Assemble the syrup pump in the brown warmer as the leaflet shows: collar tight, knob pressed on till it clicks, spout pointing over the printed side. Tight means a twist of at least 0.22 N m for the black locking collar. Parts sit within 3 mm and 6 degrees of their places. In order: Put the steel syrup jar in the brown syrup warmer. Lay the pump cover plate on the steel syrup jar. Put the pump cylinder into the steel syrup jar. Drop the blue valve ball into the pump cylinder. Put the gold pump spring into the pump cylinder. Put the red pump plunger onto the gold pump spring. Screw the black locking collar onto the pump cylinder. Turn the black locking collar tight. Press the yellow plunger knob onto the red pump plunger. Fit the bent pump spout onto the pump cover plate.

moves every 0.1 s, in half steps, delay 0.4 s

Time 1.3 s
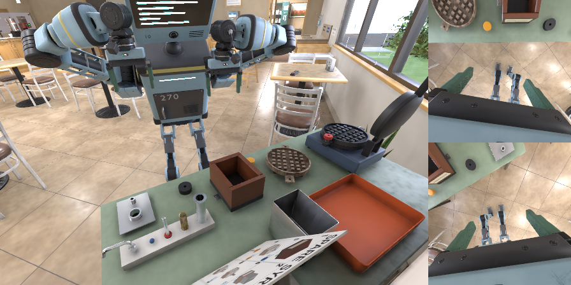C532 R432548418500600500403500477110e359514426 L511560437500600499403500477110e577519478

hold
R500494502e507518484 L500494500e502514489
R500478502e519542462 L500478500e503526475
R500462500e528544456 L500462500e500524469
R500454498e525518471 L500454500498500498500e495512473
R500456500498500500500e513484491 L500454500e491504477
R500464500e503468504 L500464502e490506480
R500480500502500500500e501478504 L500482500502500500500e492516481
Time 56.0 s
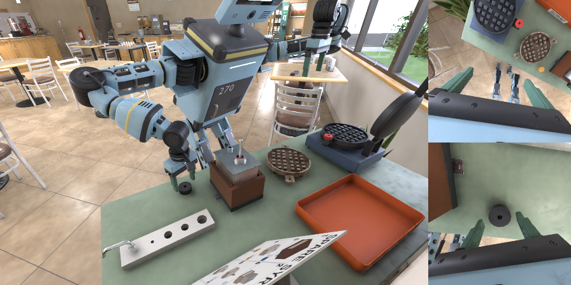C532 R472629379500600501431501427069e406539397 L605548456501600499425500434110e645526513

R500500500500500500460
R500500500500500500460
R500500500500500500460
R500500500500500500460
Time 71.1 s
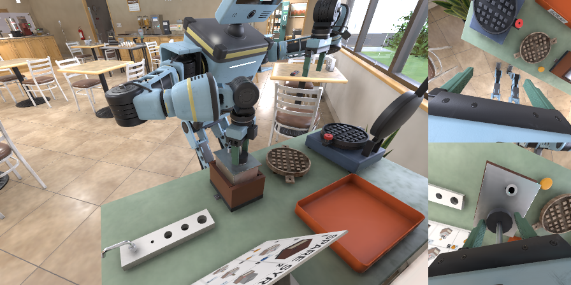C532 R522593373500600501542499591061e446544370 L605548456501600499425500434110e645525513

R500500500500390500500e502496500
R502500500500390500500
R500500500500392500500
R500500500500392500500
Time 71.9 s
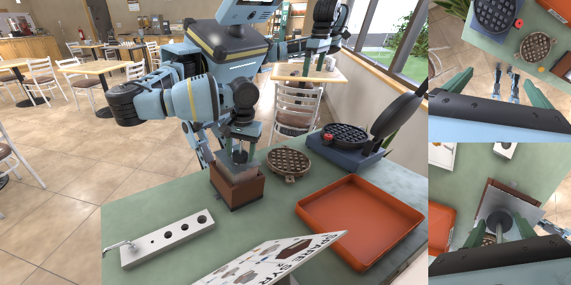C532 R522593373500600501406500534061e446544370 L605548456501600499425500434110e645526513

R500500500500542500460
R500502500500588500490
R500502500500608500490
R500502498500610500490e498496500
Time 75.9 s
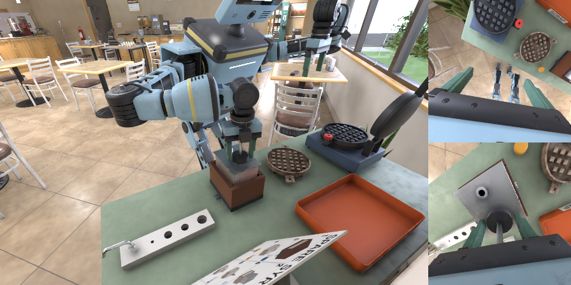C532 R522594373500600500595500530062e446544370 L605548456501600499425500434110e645525513

R500500500500392500500
R500500500500392500500
R500500500500390500500
R500500500500390500500
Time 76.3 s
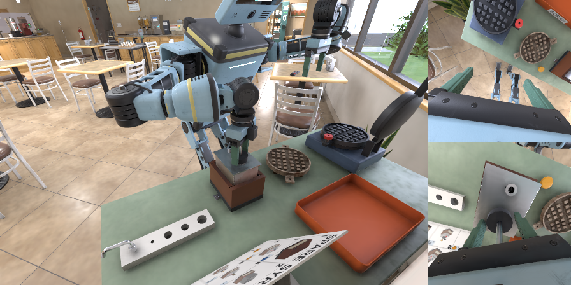C532 R522594373500600500544500590062e446544370 L605548456501600499425500434110e645525513

R500500500500392500500e500494500
R500500500500392500500
R500500500500392500500
R500500500500392500500
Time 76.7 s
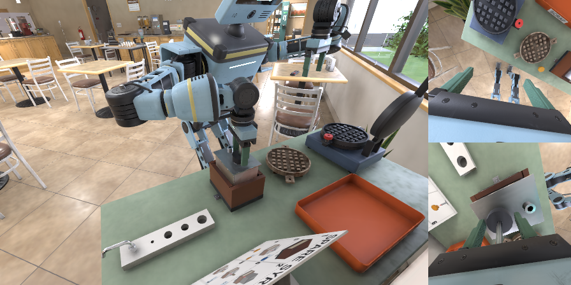C532 R522594373500600500464500593062e446544370 L605548456501600499425500434110e645525513

R500500500500392500500
R500500500500390500500e502496500
R500500500500390500500
R500500498500392500500
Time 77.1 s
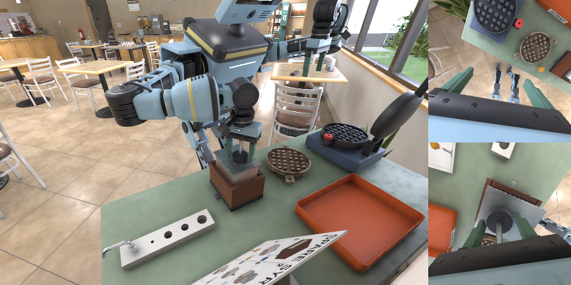C532 R522594373500600500407500537062e446544370 L605548456501600499425500434110e645525513

R500500500500392500500
R500500500500392500500e502496500
R500500500500392500500
R500500500500398500500
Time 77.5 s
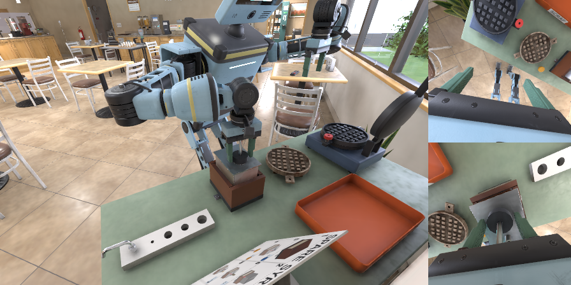C532 R522594373500600500410501457062e445543370 L605548456501600500425500434110e645526513

R500502500498436500500
R500500500498478500500
hold
hold
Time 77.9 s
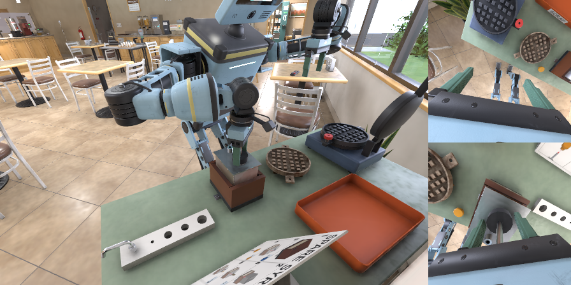C532 R522594373500600501469501405062e445543370 L605548456501600499425500434110e645526513

R500500500500502500460
R500500500500508500460
R500502500500544500460
R500502500500584500490e502496500
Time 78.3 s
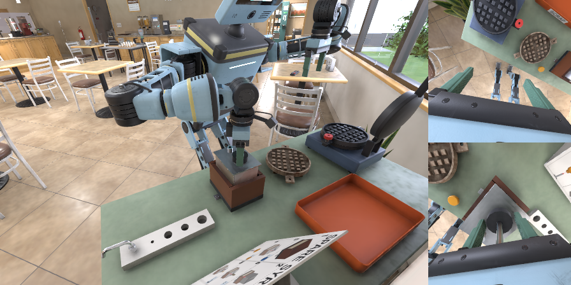C532 R522594373500600500487500401062e445544370 L605548456501600499425500434110e645525513

R500502500502600500490
R500502500502604500490
R500502500500604500500
R500502500502604500500
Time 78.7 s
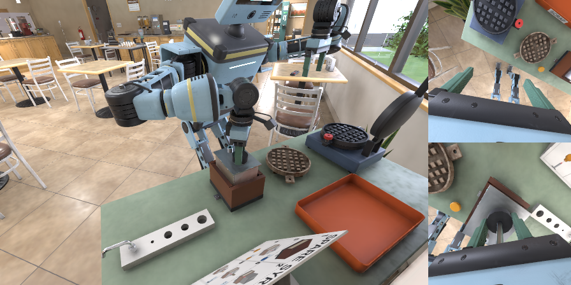C532 R522594373500600500465500406050e446544370 L605548456501600499425500434110e645525513

R500502500502604500500e498496500
R500502500500604500500
R500502500500604500500
R500502500500604500500
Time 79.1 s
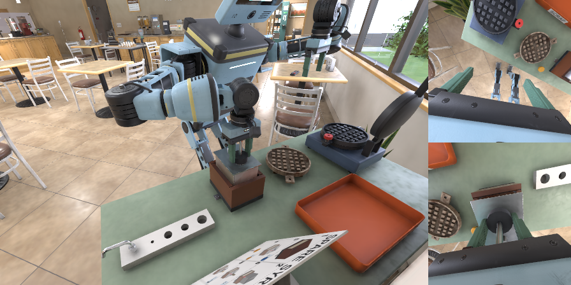C532 R522594373500600500409500458050e446544370 L605548456501600500425500434110e645526513

R500502500500604498500
R500502500500604498500e498498500
R500502500500604500500
R500502500500604498500
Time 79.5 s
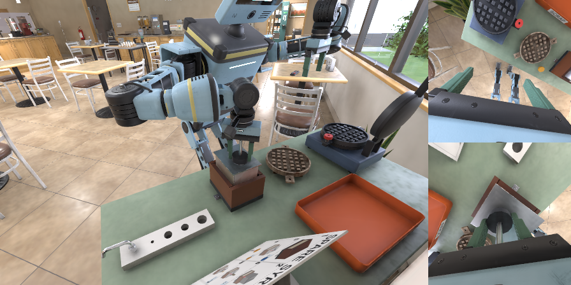C532 R522594373500600500406500535050e446544370 L605548456501600499425500434110e645525513

R500502500500604498500
R500502500500604500500e498496500
R500502500500604500500
R500502500500604500500
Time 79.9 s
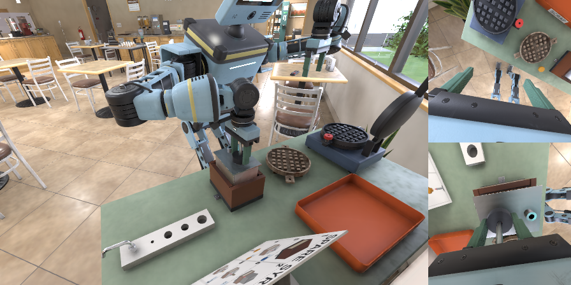C532 R522594373500600500458500591050e446544370 L605548456501600500425500434110e645526513

R500502500500602500500
R500502500500598500500
R500502500500574500500
R500502500500546500500
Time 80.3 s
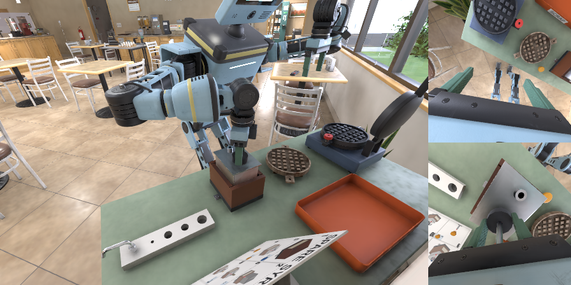C532 R522594373500600501535500594050e446544370 L605548456501600499425500434110e645526513

R500502500500532500500e500494500
R500502500500530500500
R500502500500530500500
R500502500500530500500
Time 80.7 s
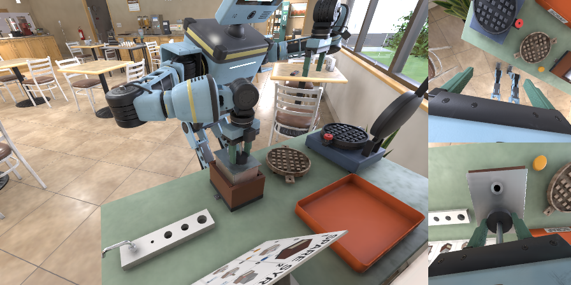C532 R522594373500600501583500556050e446545370 L605548456501600499425500434110e645526513

R500502500500530500500
R500502500500530500500
R500502500500530500500
R500502500500530500500
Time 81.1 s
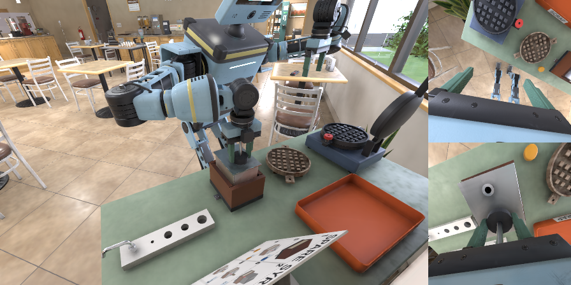C532 R522594373500600501594500535050e446544370 L605548456501600499425500434110e645526513

R500502500500530500500
R500502500500528500500
R500502500500522500500
R500500500500492500500
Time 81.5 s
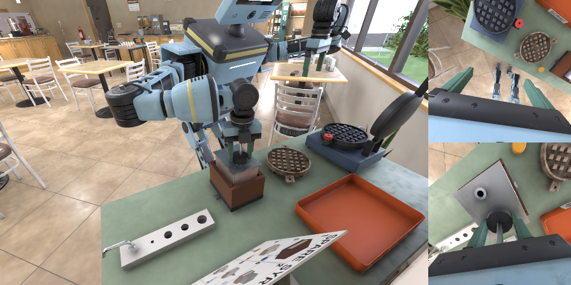C532 R522594373500600500599500513050e446544370 L605548456501600499425500434110e645526513

hold
R500500500500492500500
hold
hold
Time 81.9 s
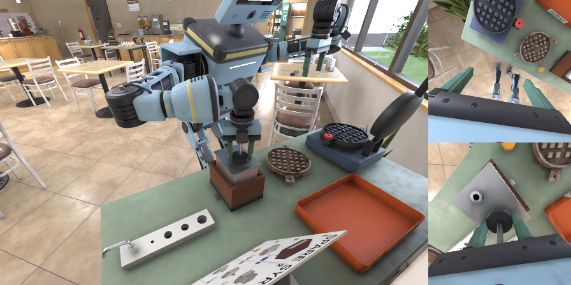C532 R522594373500600500600500499050e445545370 L605548456501600499425500434110e645526513

R502500500500500500500
R502500500500502500500
hold
hold
R502500498500500500512
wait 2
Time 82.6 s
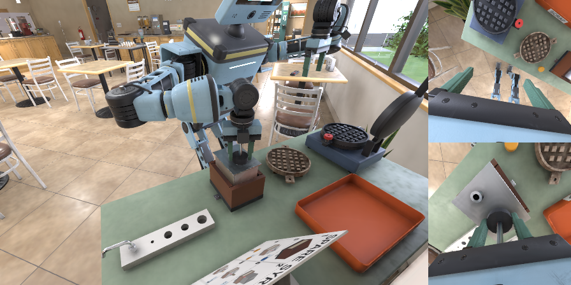C532 R522594373500600501600500503050e446545370 L605548456501600499425500434110e645526513

hold
R500496500
R500480502
R501460506500500500495
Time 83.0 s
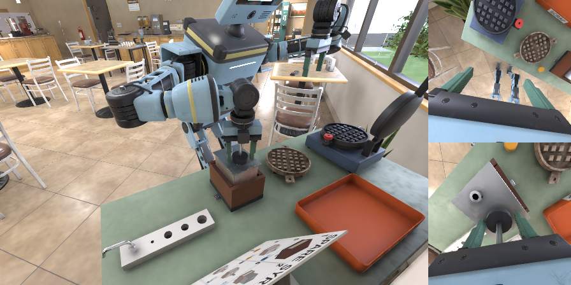C532 R523594373500600501600500503062e446545370 L605548456501600499425500434110e645526513

R510446529500498500500
R521446555500494500500
R532474577500494500500
R538508588500494502500e560498486
R538532590500494502500
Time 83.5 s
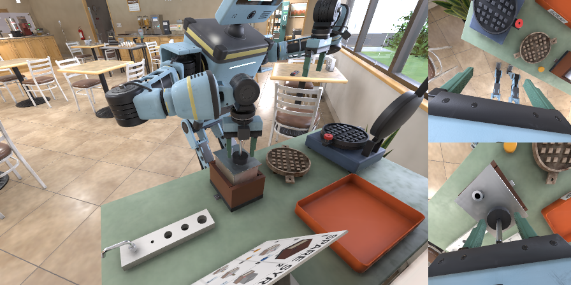C532 R523590373500600500600500503057e446543370 L605548456501600500425500434110e645526513

R538542586500494500500
R535556581
R531568571502496500500
R524580560502496500500
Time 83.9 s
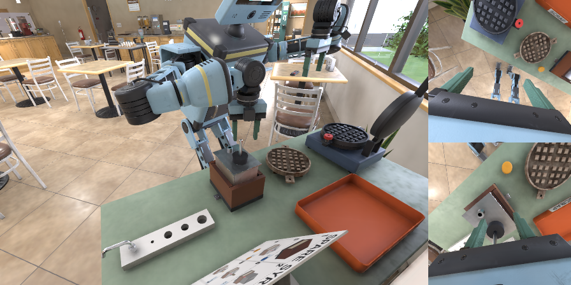C532 R529584389500600500600500507057e456541368 L605548456501600500425500434110e645526513

R520588547500496498500e540548506
R513594534e526548509
R508594521e515550511
R504576511
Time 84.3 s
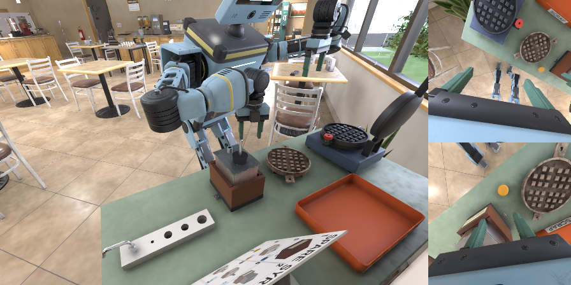C532 R536596406499600500599501511057e471548367 L605548456501600500425500434110e645526513

R501552506
R500524500
R500508500
hold
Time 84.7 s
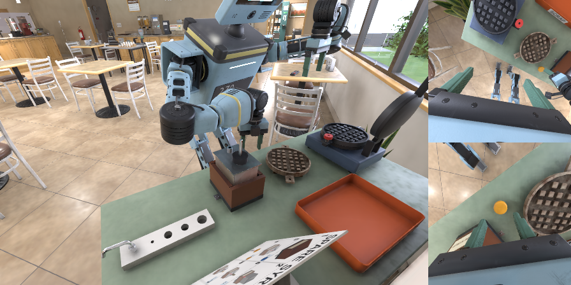C532 R539616414500600500599500512057e477559369 L605548456501600499425500434110e645525513

hold
hold
Re507476495
Re514452489
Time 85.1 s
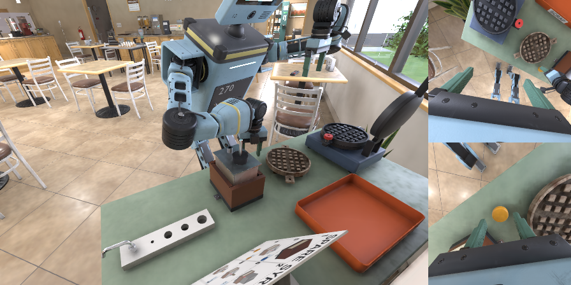C532 R539623415500600500599500513057e477563370 L605548456501600499425500434110e645526513

R502498500e518446490
Re519448492
Re519446494
R500500500e520446496
Re522446500
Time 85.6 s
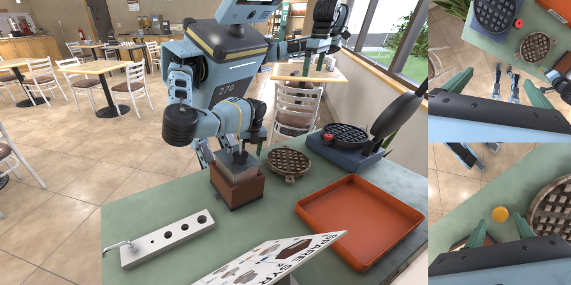C532 R539623415500600500599500513057e479558368 L605548456501600499425500434110e645526513

Re523448502
Re519460502
hold
hold
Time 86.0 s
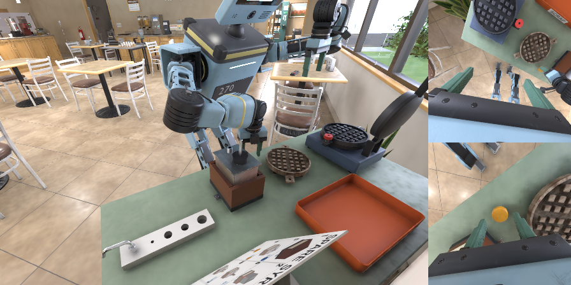C532 R539623415500600500599500512057e483546367 L605548456501600499425500434110e645525513

R500502500
R500518500
R502534500502498502500
R502540498
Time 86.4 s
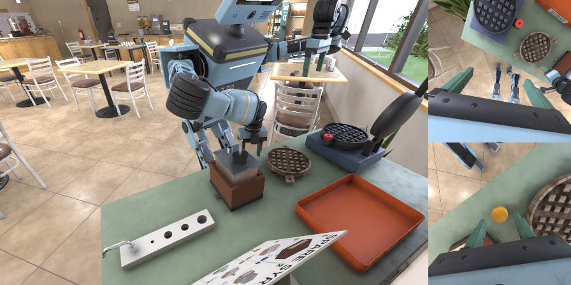C532 R539623415500600500599500512057e486538367 L605548456501600500425500434110e645526513

R500536498500500500500
R500522500
hold
hold
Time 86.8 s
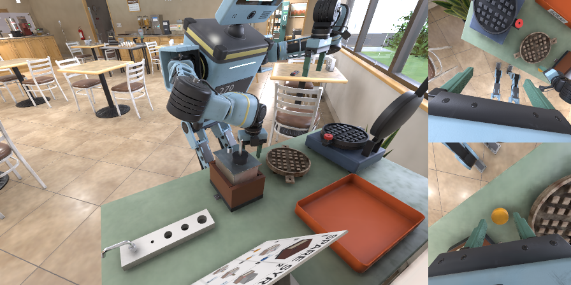C532 R539627415500600501599500513057e487541368 L605548456501600499425500434110e645526513

R498500500500500500460
R498500500500500500460
R500500500500500500460
R500500500500500500460
